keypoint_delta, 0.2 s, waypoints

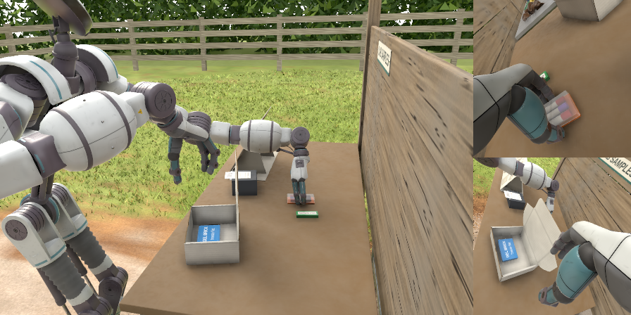R -134 405 1003, 0 100 0, 70 0 71, 80, tips 21 8 153, 30 108 154, 6 108 154. L 239 736 1501, 9 100 -2, 10 1 99, 55, tips 21 -16 154, 29 -92 155, 6 -92 155. Base. Camera 758, -1 34 94, 100 3 0

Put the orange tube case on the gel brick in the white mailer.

R500499500497501496503501502t500500500i500499500m500500500 L500501500498500486502501519t501485499i500509498m500505499
